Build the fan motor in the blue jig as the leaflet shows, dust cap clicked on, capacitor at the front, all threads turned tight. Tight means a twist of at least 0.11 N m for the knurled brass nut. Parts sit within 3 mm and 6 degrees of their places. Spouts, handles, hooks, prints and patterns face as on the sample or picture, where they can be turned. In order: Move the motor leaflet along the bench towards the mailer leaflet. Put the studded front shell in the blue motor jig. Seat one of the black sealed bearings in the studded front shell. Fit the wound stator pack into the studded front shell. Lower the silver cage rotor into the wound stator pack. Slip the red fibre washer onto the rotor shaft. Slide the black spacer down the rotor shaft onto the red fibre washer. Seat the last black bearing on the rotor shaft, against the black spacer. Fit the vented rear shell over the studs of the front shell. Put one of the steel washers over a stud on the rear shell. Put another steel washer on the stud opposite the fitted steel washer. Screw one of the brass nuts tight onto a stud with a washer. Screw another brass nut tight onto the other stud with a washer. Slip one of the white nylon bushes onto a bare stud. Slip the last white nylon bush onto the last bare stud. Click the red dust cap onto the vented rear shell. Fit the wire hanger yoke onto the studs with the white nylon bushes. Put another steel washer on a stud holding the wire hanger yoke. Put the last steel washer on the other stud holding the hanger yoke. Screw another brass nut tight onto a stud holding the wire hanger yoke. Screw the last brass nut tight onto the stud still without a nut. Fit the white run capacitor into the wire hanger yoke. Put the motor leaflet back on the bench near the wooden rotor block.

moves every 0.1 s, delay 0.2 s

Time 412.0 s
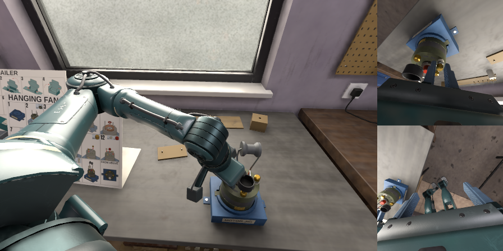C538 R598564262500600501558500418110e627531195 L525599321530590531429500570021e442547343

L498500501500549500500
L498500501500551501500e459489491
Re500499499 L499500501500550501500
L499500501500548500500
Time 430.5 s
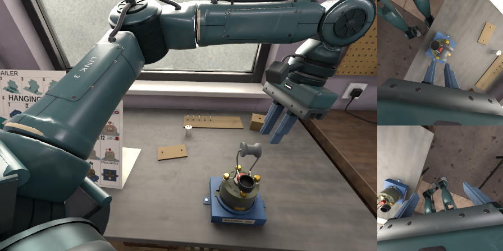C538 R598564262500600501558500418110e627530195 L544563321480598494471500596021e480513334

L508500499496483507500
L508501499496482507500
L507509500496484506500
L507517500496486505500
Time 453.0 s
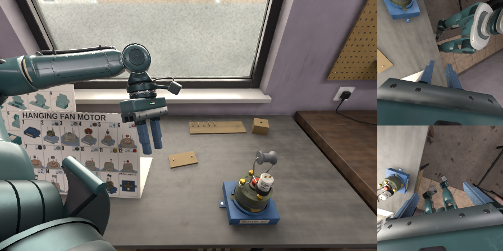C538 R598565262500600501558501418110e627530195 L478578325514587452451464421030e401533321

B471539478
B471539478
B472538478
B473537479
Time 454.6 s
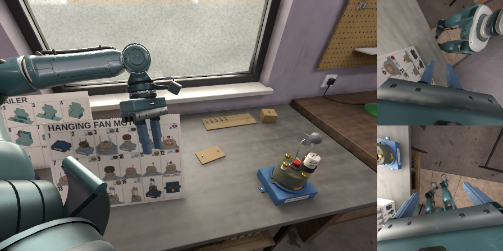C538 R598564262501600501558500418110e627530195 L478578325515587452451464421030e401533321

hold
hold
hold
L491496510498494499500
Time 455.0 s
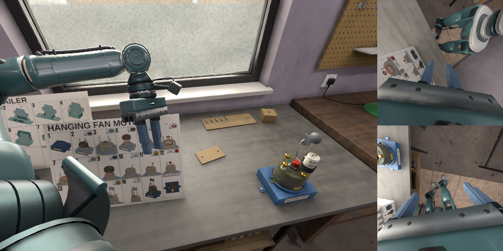C538 R598564262500600501558500418110e627530195 L478578325514587452451464421030e401533321

L482491520496488498500
L476489526494484497500
L474488528494483496500
L473487530494481496500
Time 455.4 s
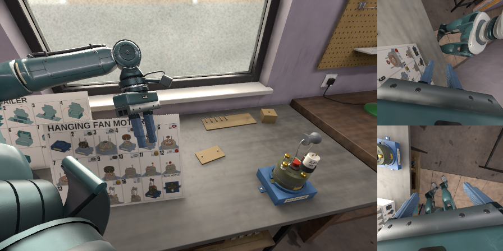C538 R598564262500600501558500418110e627530195 L473576331521584451459462417030e398535319

L473487530494481496500
L473488530495482495500
L472488531495482494500
L472490531496482494500
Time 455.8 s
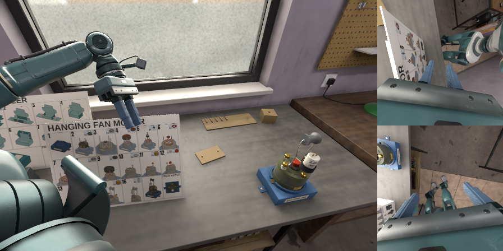C538 R598564262500600501558500418110e627530195 L462571343540578452479456412030e393541313

L473493530496482494500
L473499530497482494500
L473505529498483494500
L480515523499487495500
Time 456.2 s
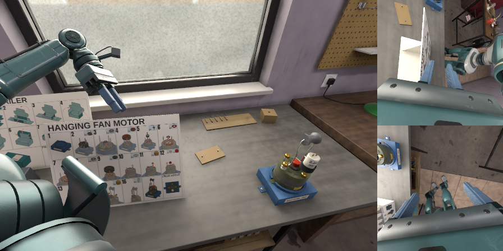C538 R598564262500600501558500418110e627530195 L450567356559571460499452412030e391544310

L487522515499491497500e499507497
L494517507
L498506503500498500500
hold
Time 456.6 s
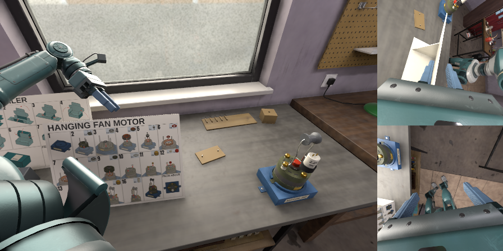C538 R598564262500600501558500418110e627530195 L443573364569566470510450414030e390546308

hold
L502508494
L504516489
L504520487
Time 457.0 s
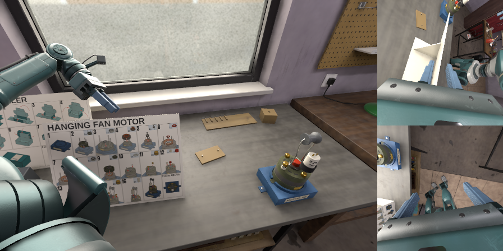C538 R598564262500600501558500418110e627530195 L442574365569566471511450414030e390547308

L502519489
L501518489
L501516491
L501510494
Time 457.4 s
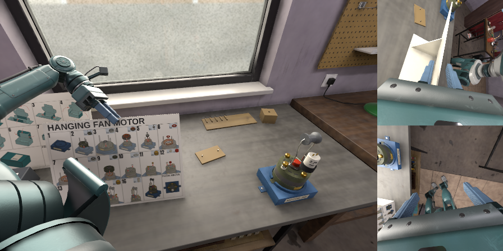C538 R598564262500600501558500418110e627530195 L444582360569566471512450414030e388550304

hold
L500501500
L500500500500500500494
hold
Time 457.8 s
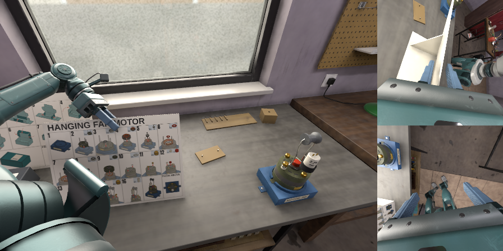C538 R598564262500600501558500418110e627530195 L444585357569566471511450414030e387552301

L500500500500500500494
L500500500500500500494
L500500500500500500494
L500500500500500500494
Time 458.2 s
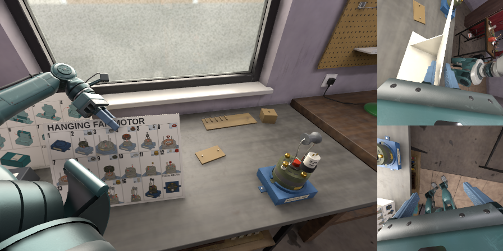C538 R598564262500600501558500418110e627530195 L444585357569566471511450414018e387552301

L500500500500500500495
L500500500500500500496
L500500500500500500497
L500500500500500500497
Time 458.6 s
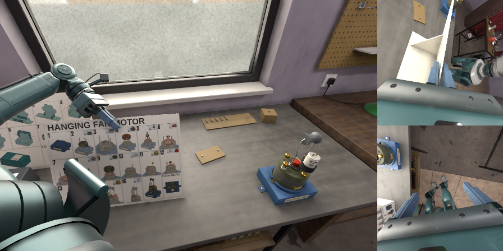C538 R598564262500600501558500418110e627530195 L444585357569566471511450414006e387552301

hold
hold
L500494500
L500488500500500500504
L500478500
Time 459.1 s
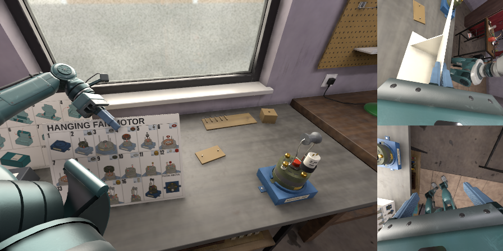C538 R598564262500600501558500418110e627530195 L444585357569566471511450414003e387552301

L500469500
L501463501
L504464503
L515474513
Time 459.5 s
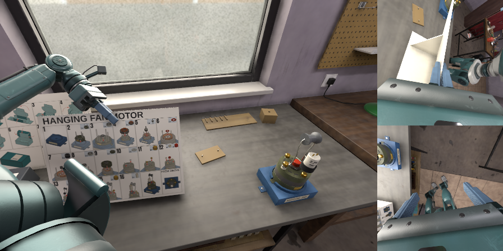C538 R598564262500600501558500418110e627530195 L444577357569566471511450414003e387551302

L526486523
L532496529
L533499529
L533500529e525475528
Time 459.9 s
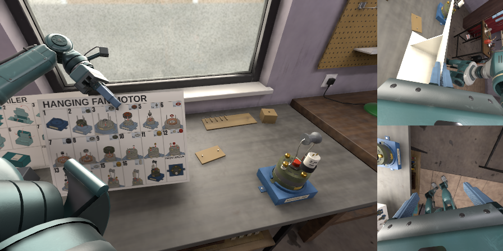C538 R598564262500600501558500418110e627530195 L450566363569566471511450414003e390545309

L533499530e528478529
L532499530e531482528
L533500529
L533499530
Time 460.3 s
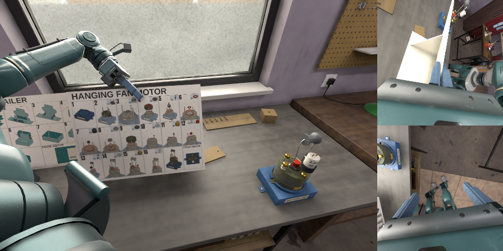C538 R598564262500600501558500418110e627530195 L463567375569566471511450414003e400536321

L532499529
L530499527e541502524
L527499524e539508520
L517500515
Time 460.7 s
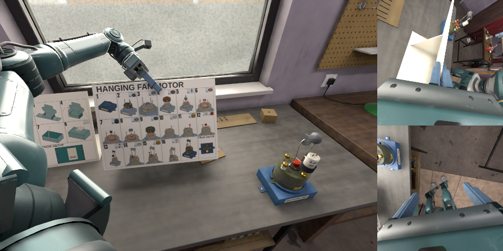C538 R598564262500600501558500418110e627530195 L477567388569566470511450414003e416531332

hold
hold
hold
hold
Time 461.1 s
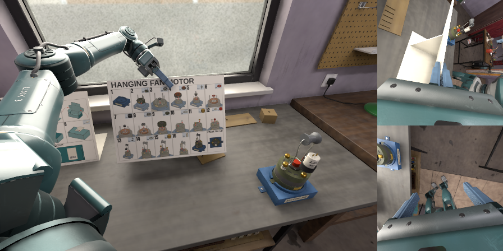C538 R598564262500600501558500418110e627530195 L485567394569566471511450414003e427533338

hold
B501499500
B504496500
B507493500
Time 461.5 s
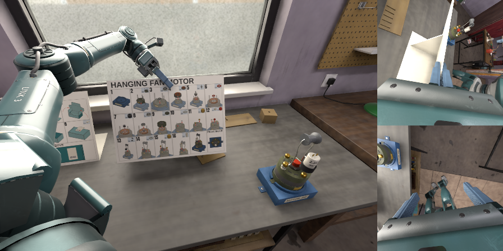C538 R598564262500600501558500418110e627530195 L484567394569566471511450414003e427533338

B511489500
B516485500
B520481500
B523477500
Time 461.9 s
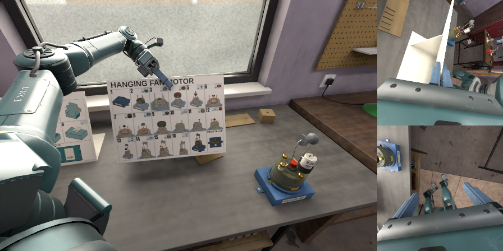C538 R598564262500600501558500418110e627530195 L484567394569566471511450414003e427533338

B526474500
B529472500
B532469500
B534467500
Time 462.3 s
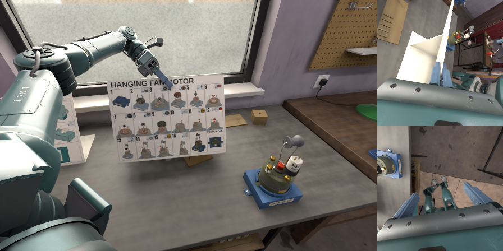C538 R598564262500600501558500418110e627530195 L484567394569566471511450414003e427533338

B537464500
B538463500
B539461500
B540460500
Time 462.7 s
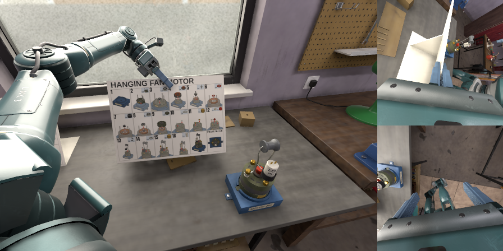C538 R598564262500600501558500418110e627530195 L484567394569566471511450414003e427533338

B541460500
B541460499
B541460499
B540461500
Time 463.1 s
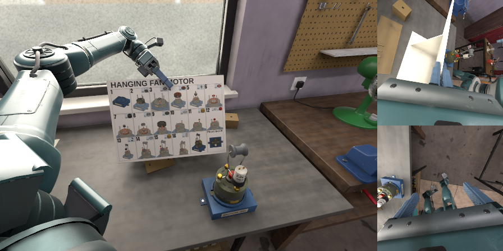C538 R598564262500600501558500418110e627530195 L484567394569566471511450414003e427533338

B539462500
B537463500
B536464500
B534467500
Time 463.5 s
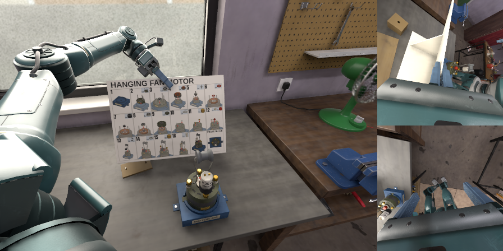C538 R598564262500600501558500418110e627530195 L484567394569566471511450414003e426533338

B531470500
B528473500
B525475500
B522478500
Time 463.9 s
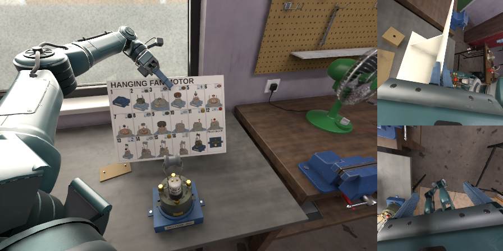C538 R598565262500600501558500418110e627530195 L484567394569566471511450414003e426533338

B519482500
B515486500
B511490500
B506493500
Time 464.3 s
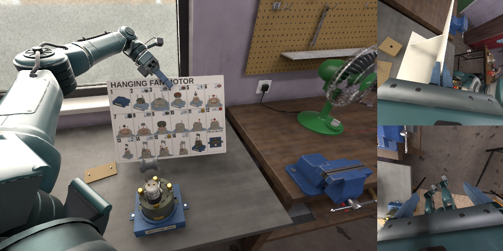C538 R598565262500600501558500418110e627530195 L484567394569566471511450414003e426533338

hold
hold
hold
hold
